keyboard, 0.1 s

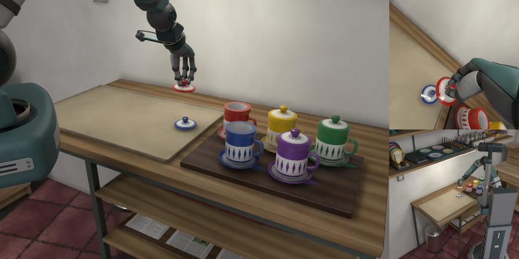R -38 314 995, -1 100 0, 55 0 83, 11, tips 16 32 124, 21 56 125, 4 59 126. Base. Camera 484, 0 44 90, 100 0 0

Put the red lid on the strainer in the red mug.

> d21 r1 s12 e2 x10
